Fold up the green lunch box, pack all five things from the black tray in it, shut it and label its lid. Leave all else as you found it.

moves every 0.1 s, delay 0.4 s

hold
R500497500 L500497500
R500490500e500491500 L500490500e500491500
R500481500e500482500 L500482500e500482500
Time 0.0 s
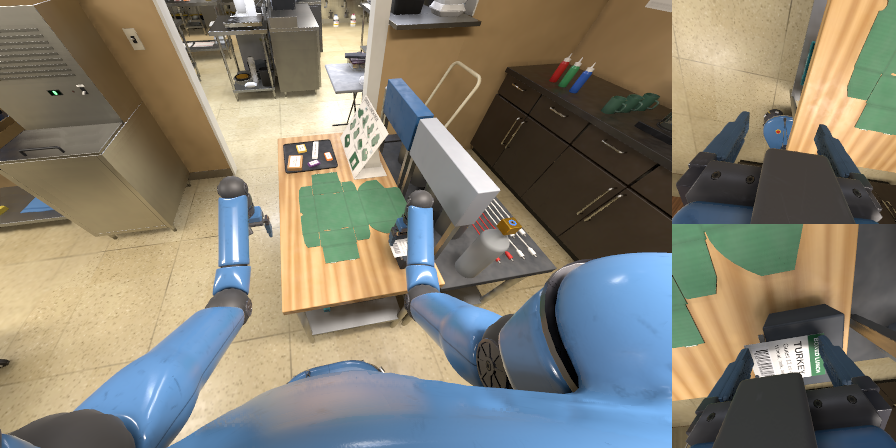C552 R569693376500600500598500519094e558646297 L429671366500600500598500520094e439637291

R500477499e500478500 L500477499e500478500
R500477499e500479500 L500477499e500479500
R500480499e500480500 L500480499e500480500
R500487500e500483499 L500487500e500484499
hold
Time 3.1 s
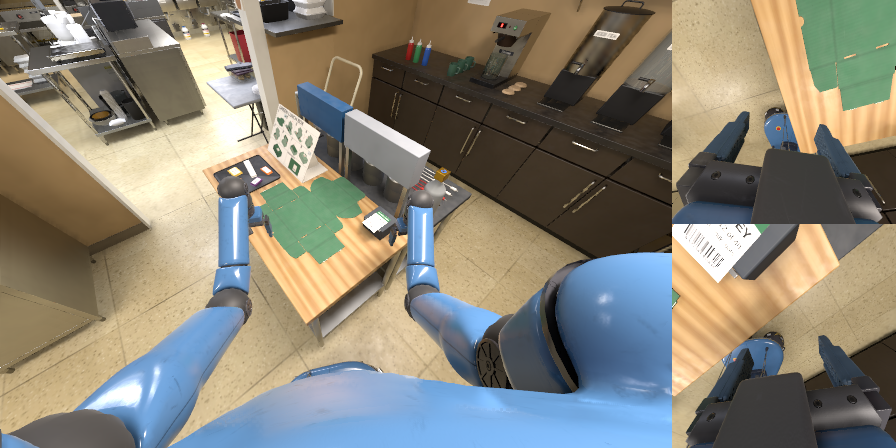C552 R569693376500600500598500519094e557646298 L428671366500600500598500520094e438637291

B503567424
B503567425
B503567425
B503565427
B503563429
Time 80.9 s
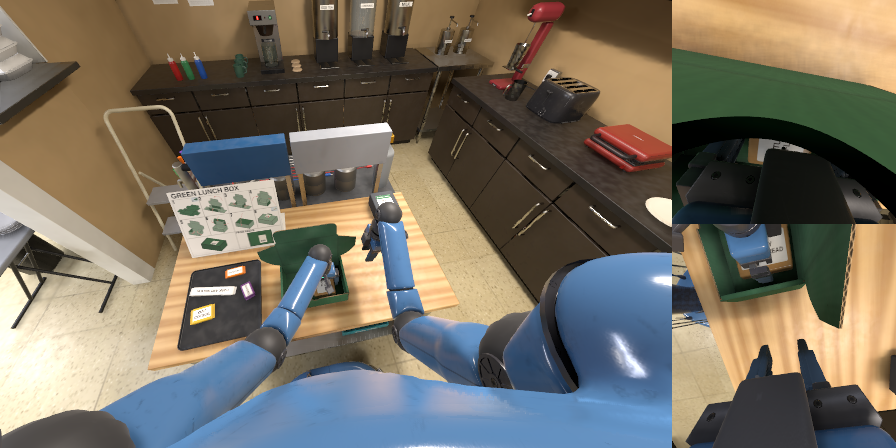C552 R530688357483599497482500598038e549652282 L488725344500600500598500518094e460647271

L500484500
L500467500
L500455500
L498450499500499500494
L490456497499495500500
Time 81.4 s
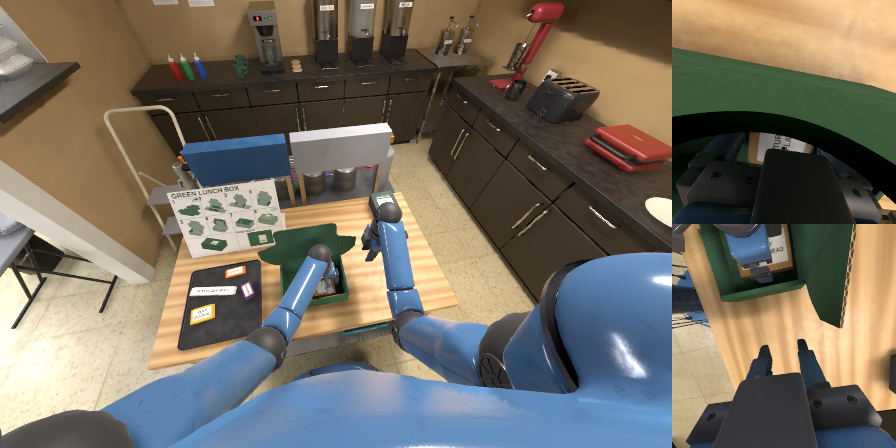C552 R530688357483599497482500598038e549652282 L488725344500600500598500518094e460647272

L480468494499491500500
L468483491499487500500
L460496489500483500494
L456502488500481501500
L455502487500481501497
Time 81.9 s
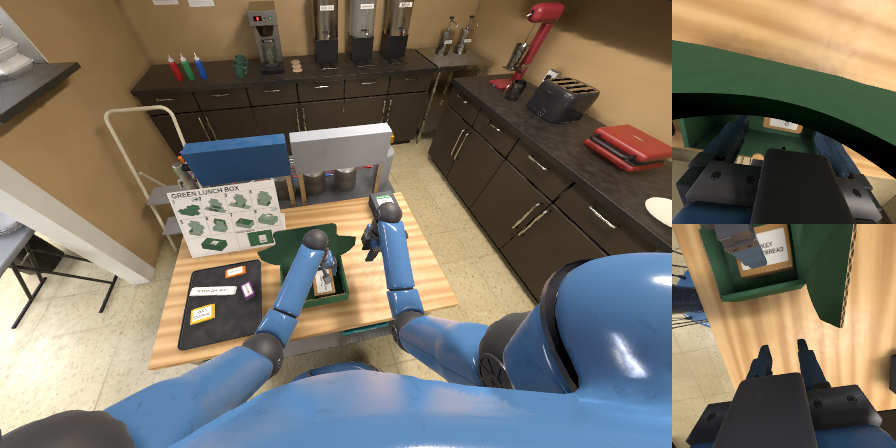C552 R530688357483599497482500598038e549652283 L485701343500600500597500523093e459649269

L456502487499481500500
L457503487499481500500
L457503488500481501500
L456503488500481501500
L456502488500481501500
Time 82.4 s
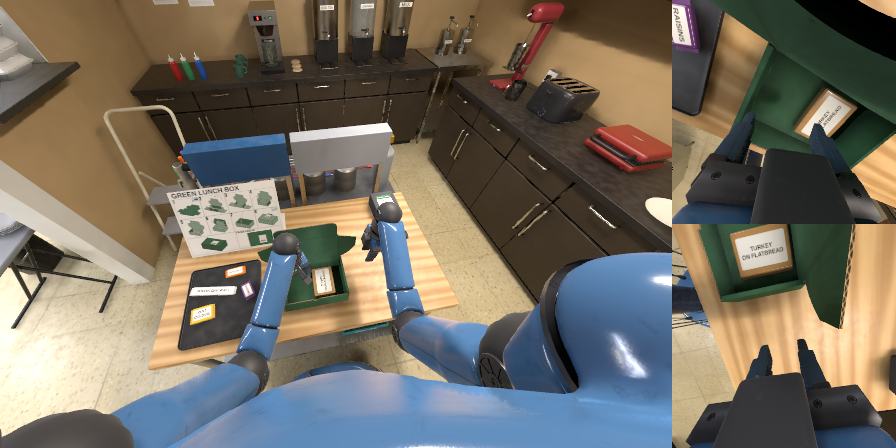C552 R531688357483599497482500598038e549652283 L463700337500600500585500553079e451653260

L457502488500481501500
L457502487500481501500
L457502488500481500500
L457502488500481500500
L457503488500481501500
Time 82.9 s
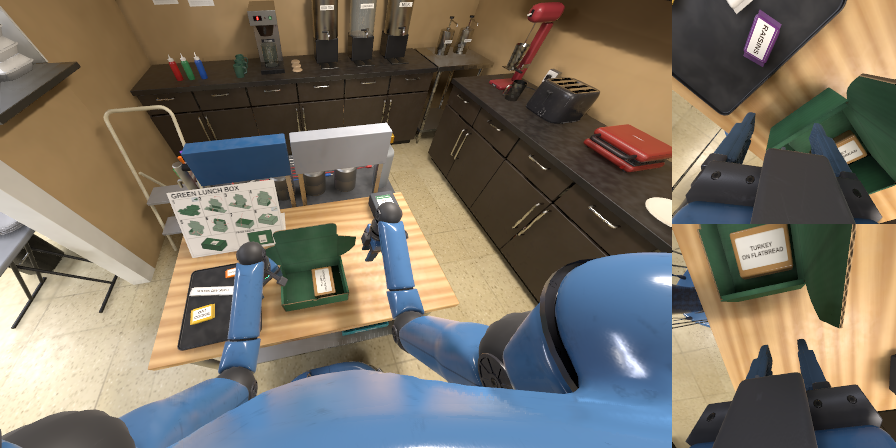C552 R530688357483599497482500598038e549652282 L439701330500600500560500580079e445655252

L456503488500482501500
L456502487499482501500
L457502488499481501500
L457502488500481501500
L457502488500481501500
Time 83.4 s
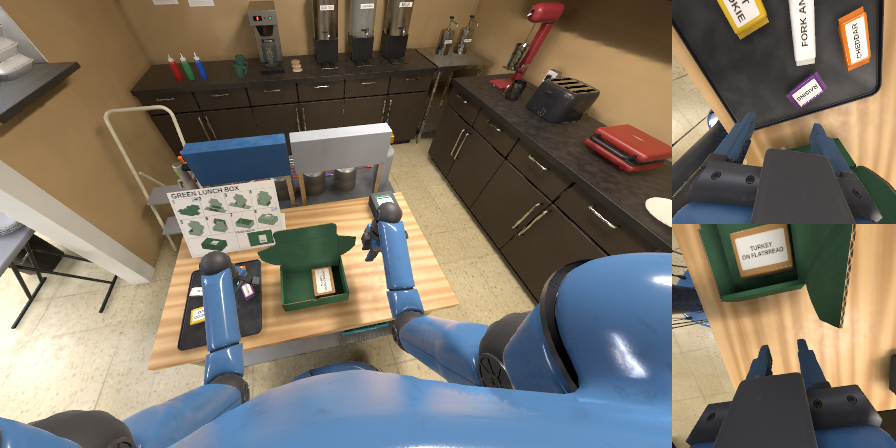C552 R530688357483599497482500598038e549652282 L415703323500600500527500596079e441655249

L457502488500481500500
L459502489500482500500
L462502489500484501500
L473501492500489501500
L485500495500493501500
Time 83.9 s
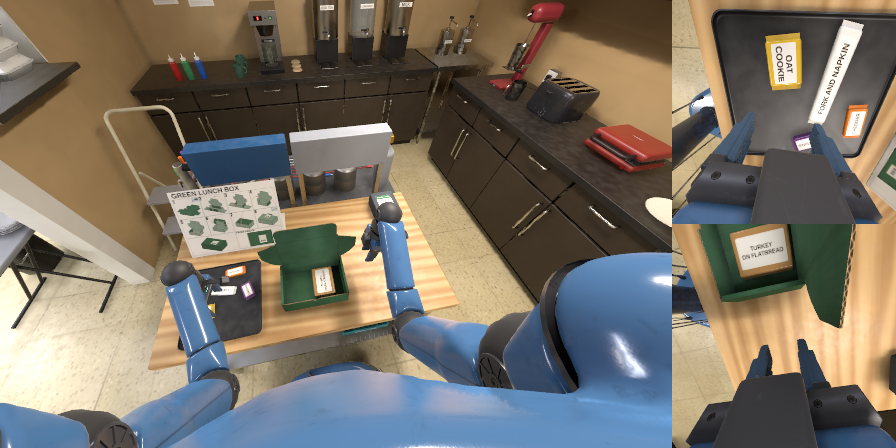C552 R530688357483599497482500598038e549652282 L391704316500600499491501600079e436655250

L494499498
hold
hold
L500500500
L500502500500500500494
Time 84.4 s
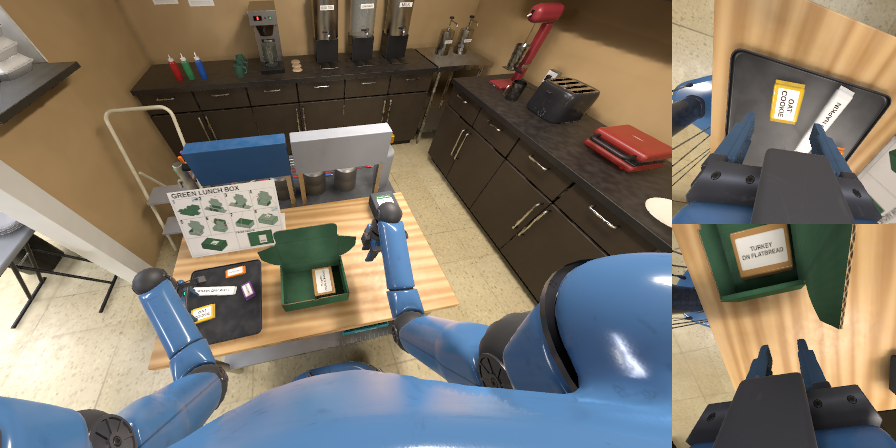C552 R531688357483599497482500598038e549652282 L376705312500600500468500595079e429653253

L500514501
L500527502
L500532502
L500532502
L500528501
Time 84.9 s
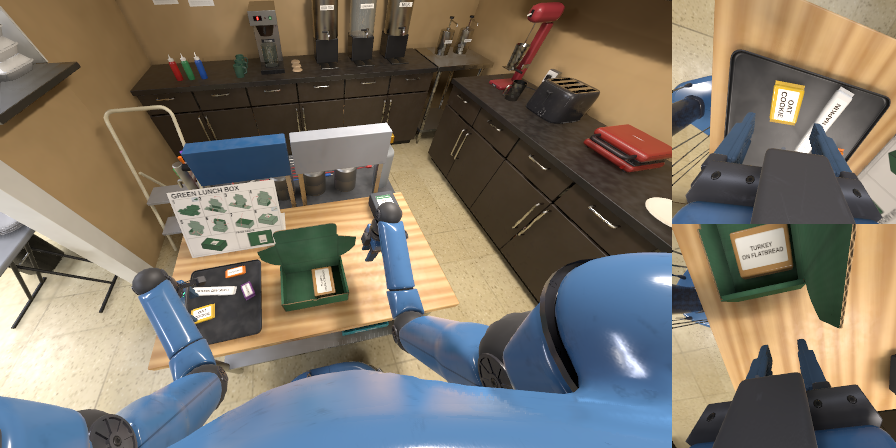C552 R530688357483599497482500598038e549652282 L375706312500600500468500595079e429653253

L500522500
L500512500
hold
L500499500500500500497
L500499500500500500494
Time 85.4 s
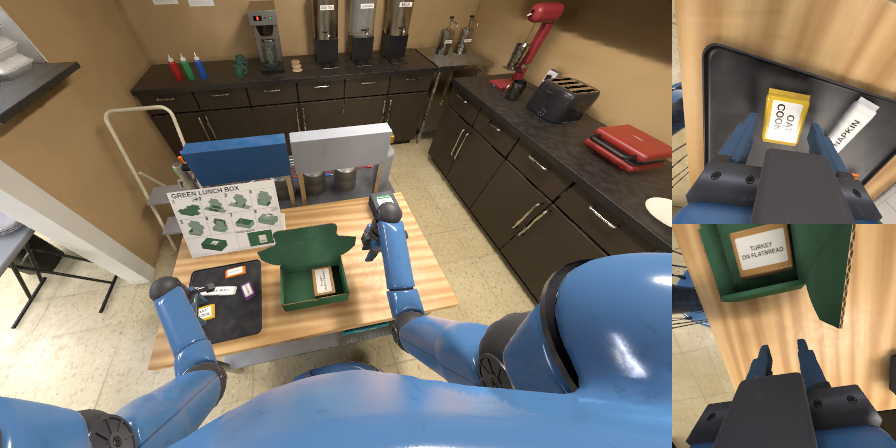C552 R530688357483599497482500598038e549652282 L376722313500600499468501595073e428653254

hold
hold
hold
L500500499500500499494
hold
L500499500500500500494
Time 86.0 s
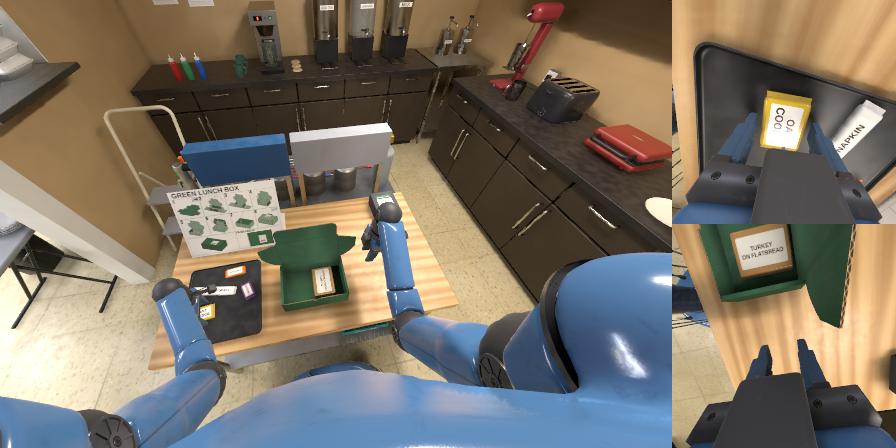C552 R530688357483599497482500598038e549652282 L375724313500600500468500595073e428652254

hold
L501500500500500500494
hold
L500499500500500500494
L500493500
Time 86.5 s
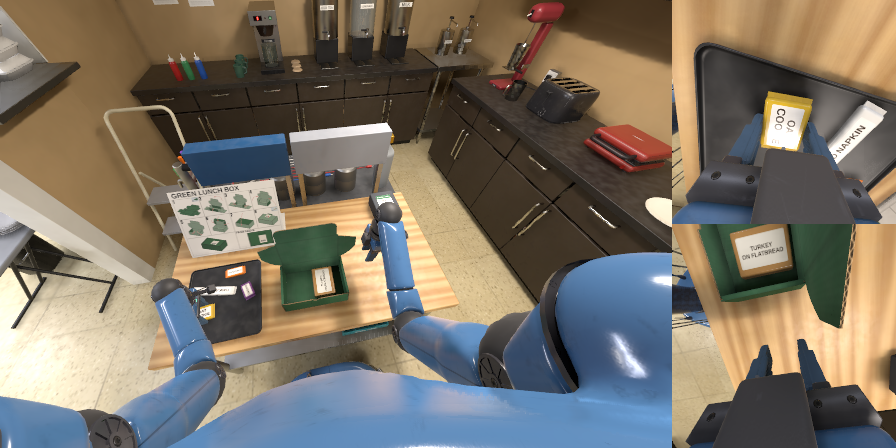C552 R530688357483599497482500598038e549652282 L375724313501600500468501595058e428652255

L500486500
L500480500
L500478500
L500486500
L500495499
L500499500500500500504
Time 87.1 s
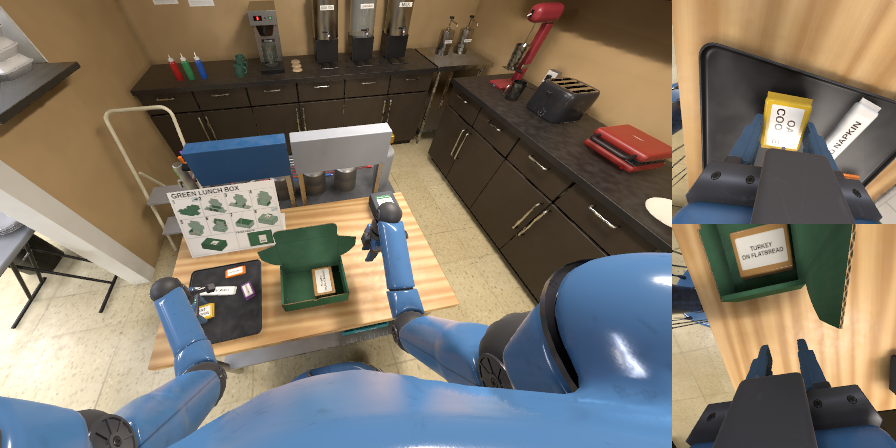C552 R531688357483599497482500598038e549652282 L376721313500600500468500595057e428653254

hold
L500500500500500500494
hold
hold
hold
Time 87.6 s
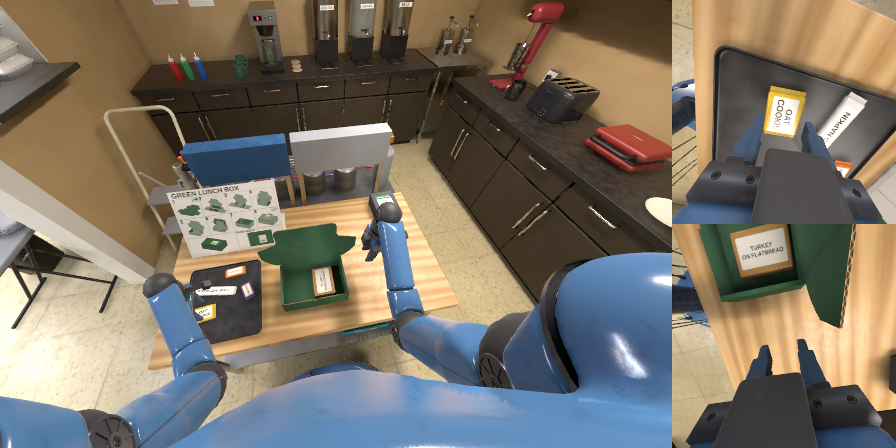C552 R530688357483599497482500598038e549652282 L375715313500600500468500595051e429653254

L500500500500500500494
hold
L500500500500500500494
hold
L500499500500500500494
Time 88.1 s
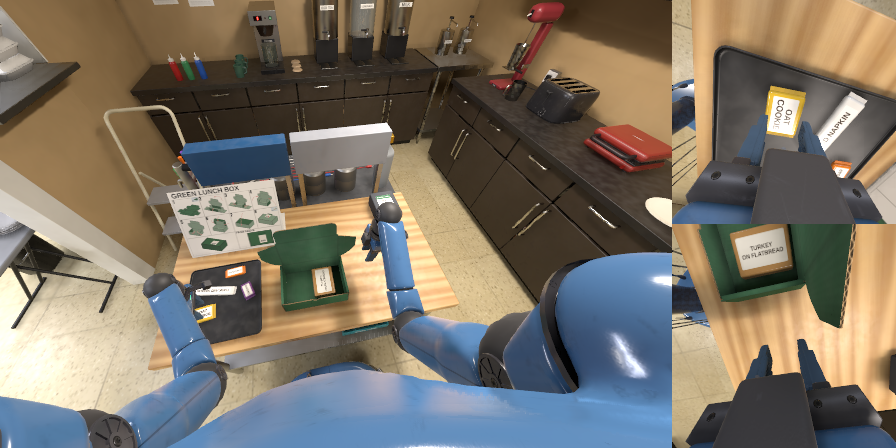C552 R530688357483599497482500598038e549652282 L375715313500600500468501595040e429653254

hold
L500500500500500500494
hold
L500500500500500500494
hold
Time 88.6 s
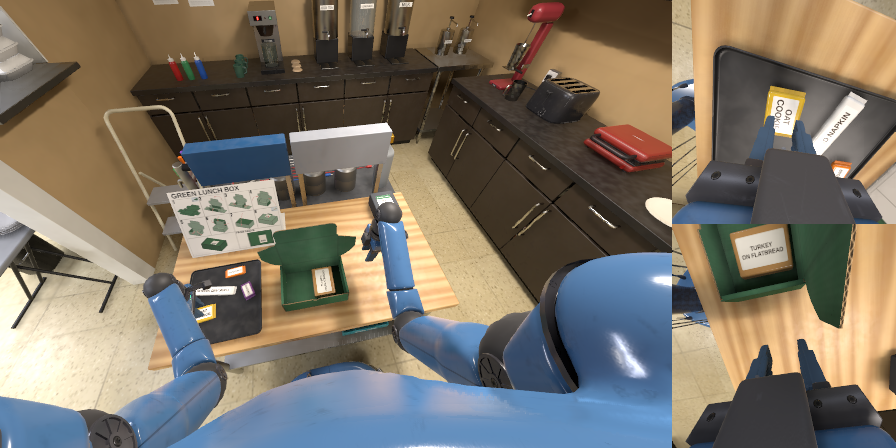C552 R530688357483599497482500598038e549652282 L375715313500600500468501595027e429653254

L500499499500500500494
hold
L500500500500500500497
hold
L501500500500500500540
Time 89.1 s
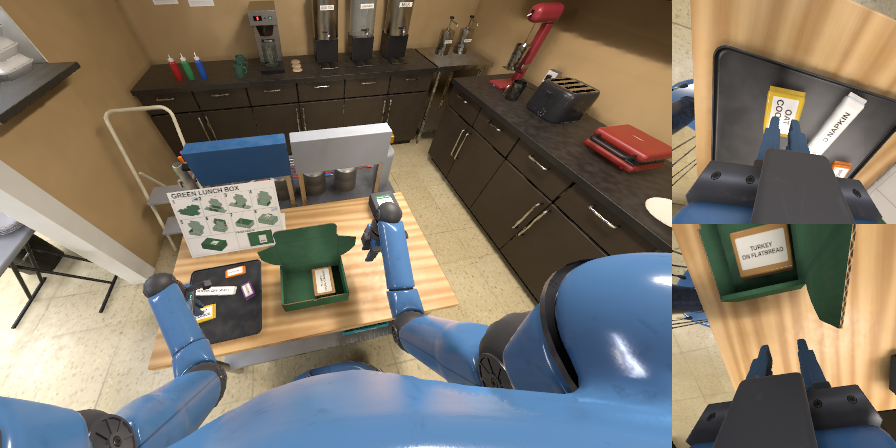C552 R530688357483599497482500598038e549652282 L375715313500600500468501595009e428653254

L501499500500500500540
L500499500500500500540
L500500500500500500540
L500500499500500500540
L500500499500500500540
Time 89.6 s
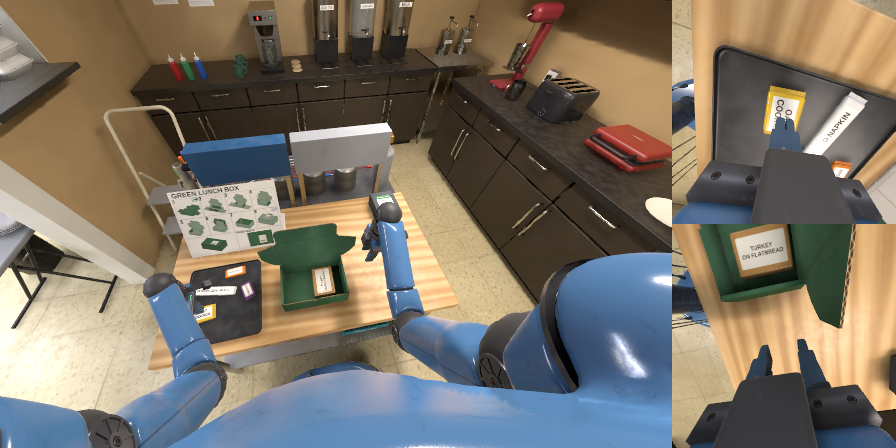C552 R530688357483599497482500598038e549652282 L376715313500600499468501595001e429653254

L500500500500500500531
hold
hold
hold
L500503499
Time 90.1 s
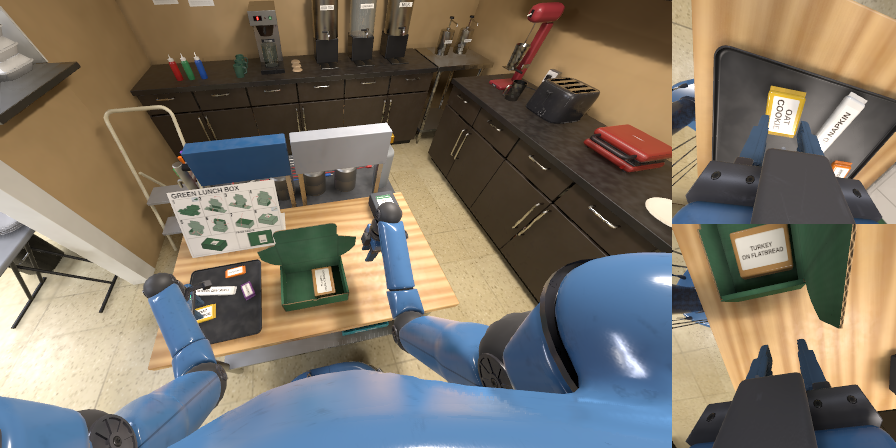C552 R530688357483599497482500598038e549652282 L375715313500600499468501595049e429653254

L500512499
L501519499
L501520499501500501500
L500516500
L500508500
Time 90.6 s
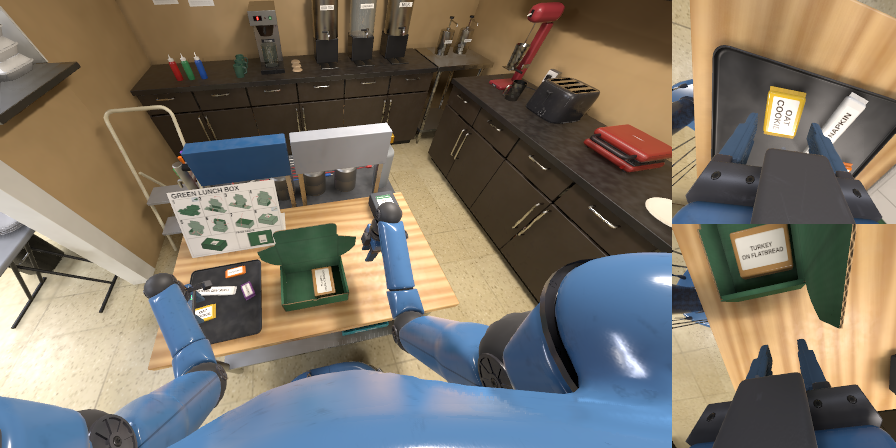C552 R530688357483599497482500598038e549652282 L375717313500600499468501595072e429653254

L500502500
hold
L501499499500500500494
L500499500
hold
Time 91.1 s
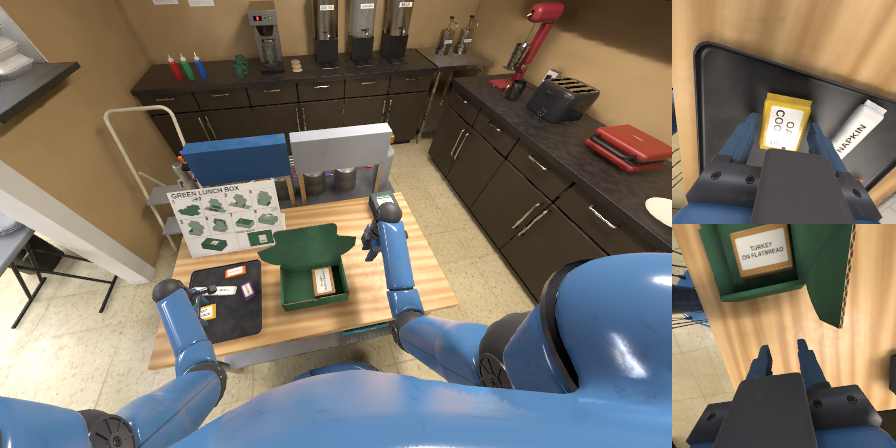C552 R530688357483599497482500598038e549652282 L376725313500600500468500595072e429653254

L500500500500500500494
hold
L500500500500500500494
hold
hold
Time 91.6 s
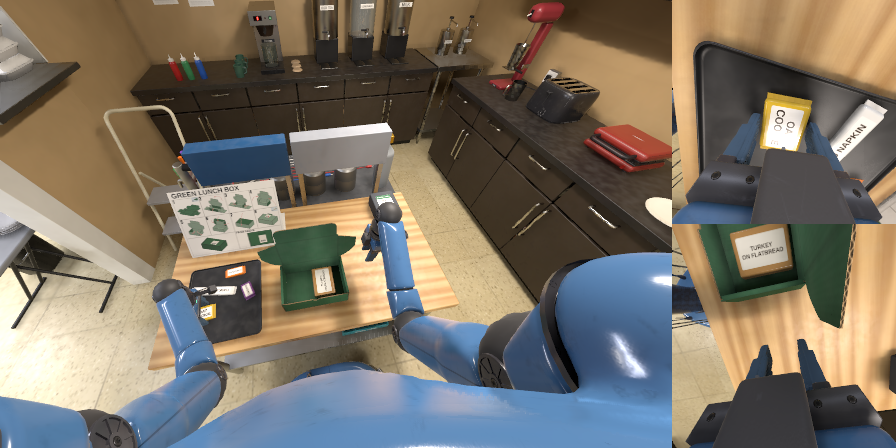C552 R530688357483599497482500598038e549652282 L376725313500600500468500595060e429653254

L500497500500500500494
L500491500
L500484499
L500478499
L501479500
L500488500
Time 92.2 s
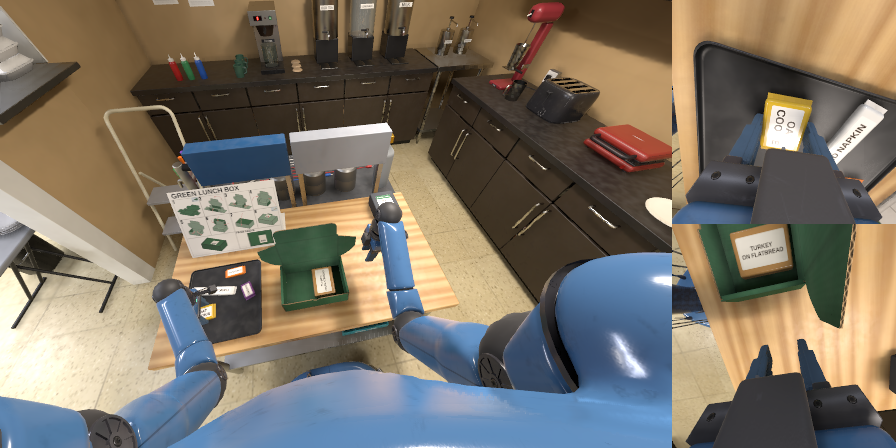C552 R530688357483599497482500598038e549652282 L376724313500600500468500595057e429653254

hold
hold
L500500500
hold
hold
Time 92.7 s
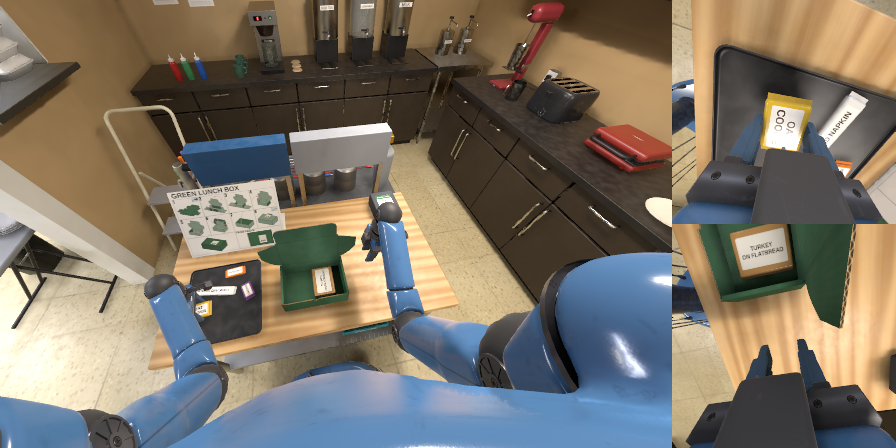C552 R530688357483599497482500598038e549652283 L376715313500600500468500595057e429653253

hold
L500499499
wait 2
L513497503
L526494507
L537491509
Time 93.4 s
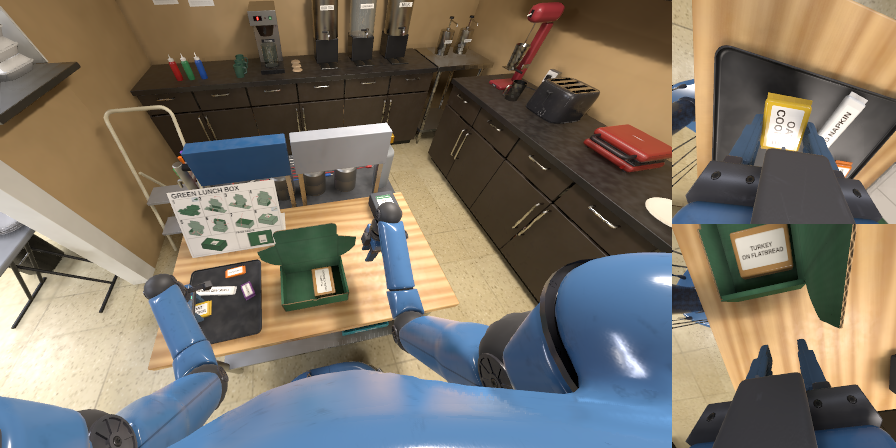C552 R530688357483599497482500598038e549652282 L376715313500600500468500595057e429653253

L545489511
L549489512500501499500
L548489512
L548489512
L548489512
